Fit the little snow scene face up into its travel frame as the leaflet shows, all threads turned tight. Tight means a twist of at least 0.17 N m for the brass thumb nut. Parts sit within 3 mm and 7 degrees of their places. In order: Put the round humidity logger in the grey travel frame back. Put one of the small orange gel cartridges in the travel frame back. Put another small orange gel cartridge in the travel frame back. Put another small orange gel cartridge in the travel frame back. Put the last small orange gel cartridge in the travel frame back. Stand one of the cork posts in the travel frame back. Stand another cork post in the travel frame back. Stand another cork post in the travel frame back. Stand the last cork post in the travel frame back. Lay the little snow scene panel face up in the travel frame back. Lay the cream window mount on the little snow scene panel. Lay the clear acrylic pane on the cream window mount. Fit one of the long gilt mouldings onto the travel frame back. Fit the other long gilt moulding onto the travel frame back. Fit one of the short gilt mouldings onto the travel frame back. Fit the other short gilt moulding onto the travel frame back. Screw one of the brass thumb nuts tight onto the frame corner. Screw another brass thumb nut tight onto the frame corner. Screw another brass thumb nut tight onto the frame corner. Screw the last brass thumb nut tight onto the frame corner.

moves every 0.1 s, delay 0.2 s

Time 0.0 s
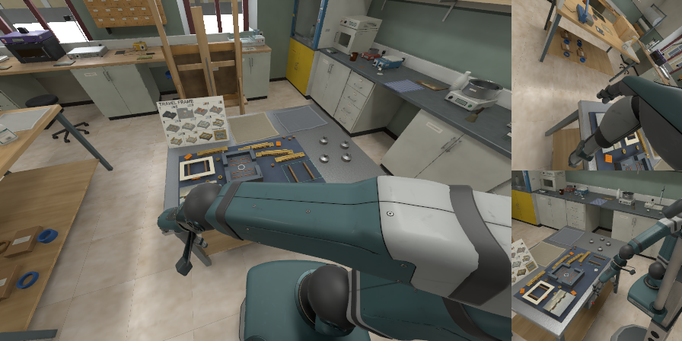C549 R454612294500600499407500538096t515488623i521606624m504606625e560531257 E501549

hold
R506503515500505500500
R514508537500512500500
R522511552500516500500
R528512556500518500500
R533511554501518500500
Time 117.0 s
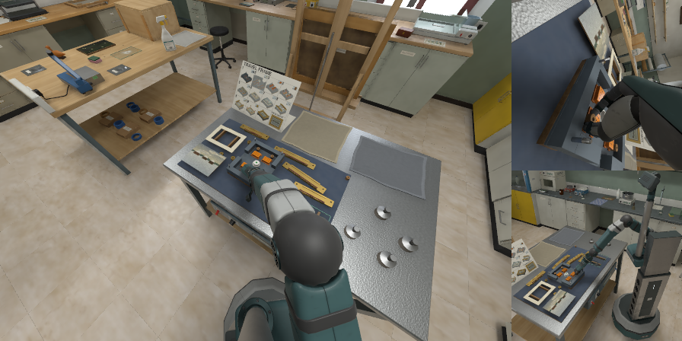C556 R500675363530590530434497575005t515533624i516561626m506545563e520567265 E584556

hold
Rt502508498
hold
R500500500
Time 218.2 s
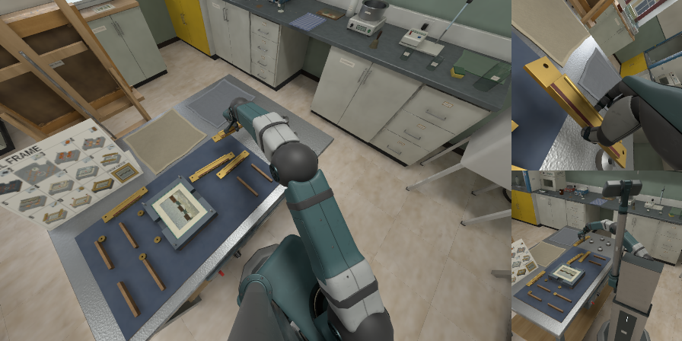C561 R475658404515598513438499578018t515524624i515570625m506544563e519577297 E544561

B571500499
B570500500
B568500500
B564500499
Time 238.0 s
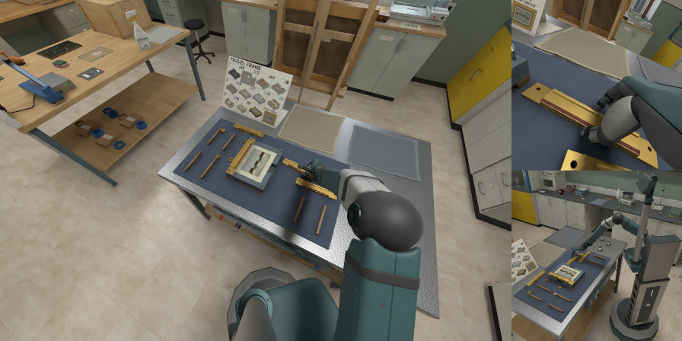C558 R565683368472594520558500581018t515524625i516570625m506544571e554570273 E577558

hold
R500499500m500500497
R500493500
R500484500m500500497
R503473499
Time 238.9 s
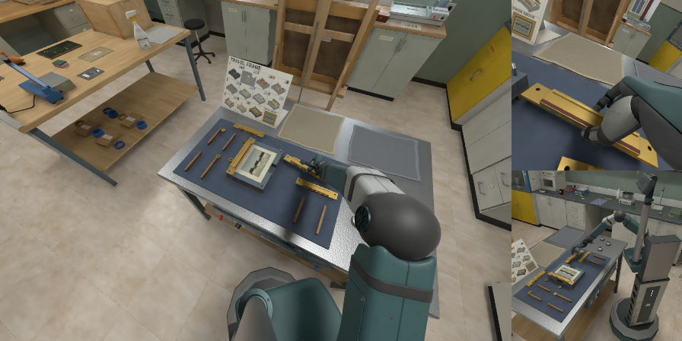C558 R568671367472594521560500580018t515524625i515570625m506544564e555562267 E577558

R535471493500506500500
R522482495500504500500
R508494498
hold
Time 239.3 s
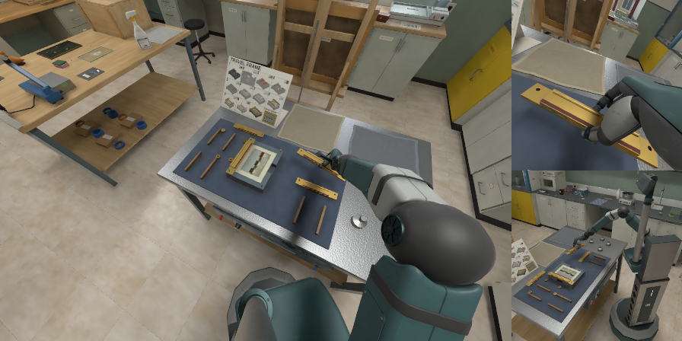C558 R582659365474594524566500575019t515524625i515570625m506545563e559556262 E577558

hold
R501499499
B500500494
B500500482
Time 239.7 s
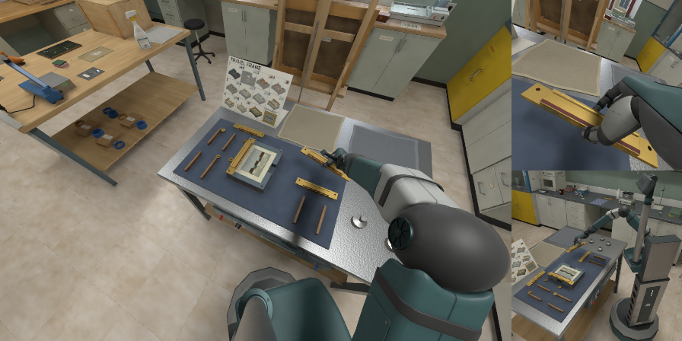C558 R582658364474594523567500575019t515524625i515570625m506545563e559556262 E577558

B500500468
R502500499 B500500456
B500500446
B500500438
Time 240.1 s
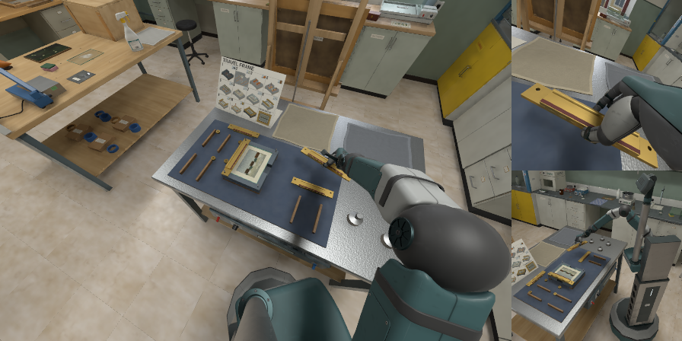C558 R583658364474594523567500575019t515524625i515570625m506545563e559556262 E577558

B500500431
R501500499 B500500426
B500500422
B500500423
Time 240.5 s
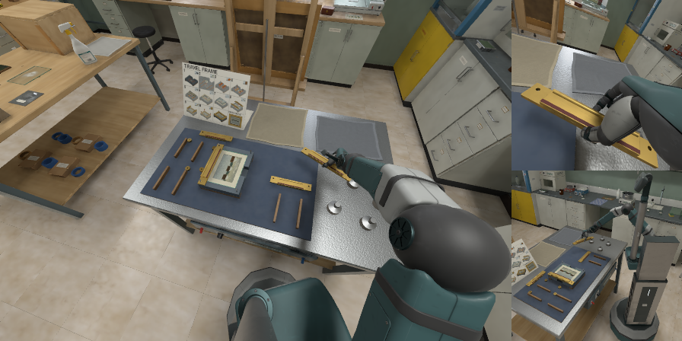C558 R583658364474594523567500574019t515524625i515570625m506545563e559556261 E577558

B500500425
B500500428
B500500435
B500500443
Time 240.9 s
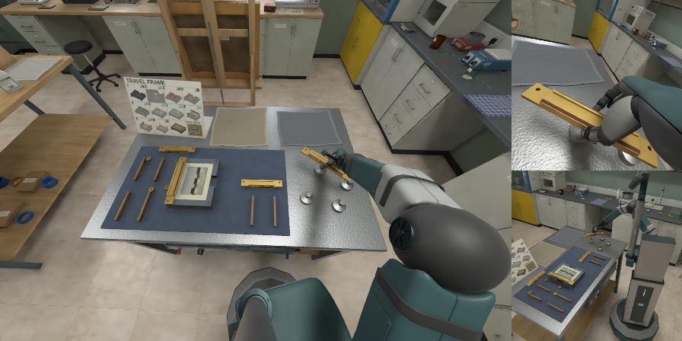C558 R583658364474594523567500574019t515524625i515570625m506545563e559556262 E577558

R499499500 B500500453
B500500465
B500500478
B500500490
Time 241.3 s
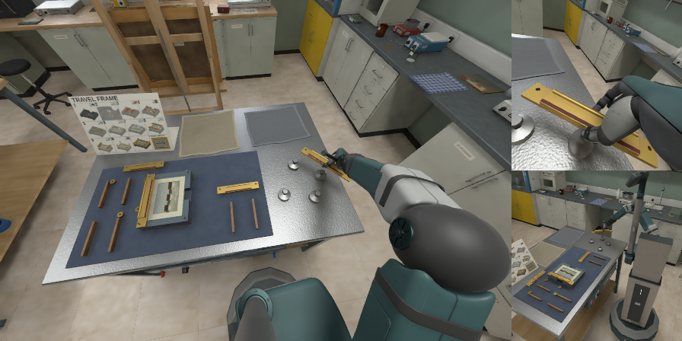C558 R583658364474594523567500575019t515524625i515570625m506545563e559556262 E577558

R499499500 B498500498
B494500501
B488500501
B482500500
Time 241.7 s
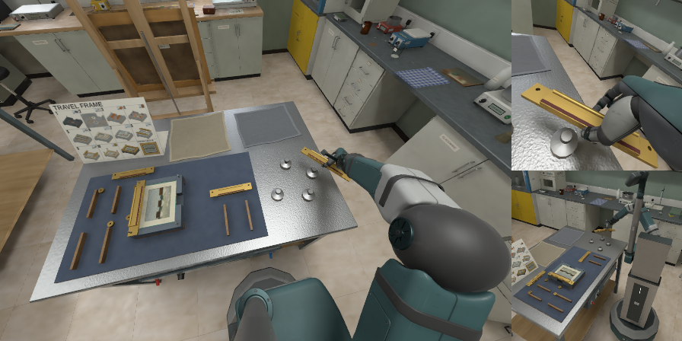C558 R582658364474594523567500575019t515524625i515570625m506545563e558556261 E577558

B477500500
B473500500
B468500500
B463500499
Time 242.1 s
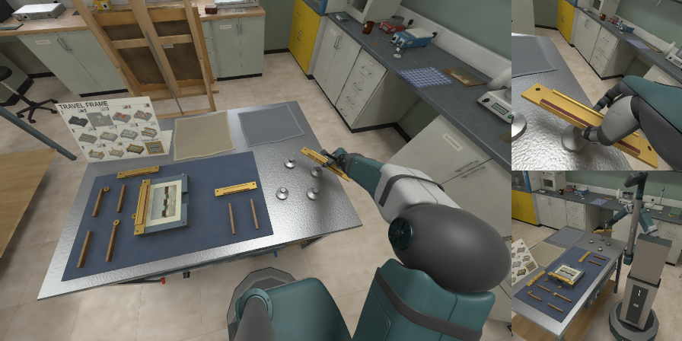C558 R582658364474594523567500575019t515524625i515570625m506545563e557556261 E577558

B458500499
B454500499
B450500499
B447500499
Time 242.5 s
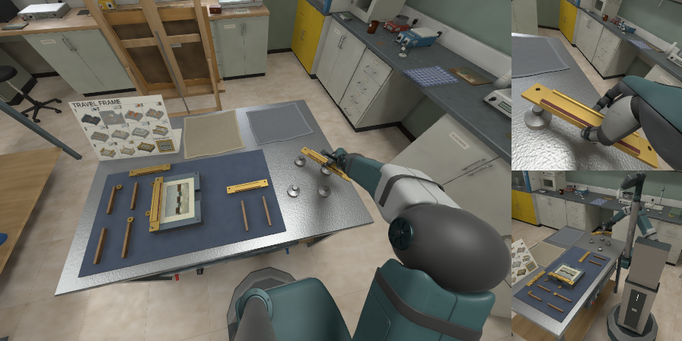C558 R582658364474594523567500575019t515524625i515570625m506545563e556556261 E577558

B443500499
B440500499
B436500499
B434500499
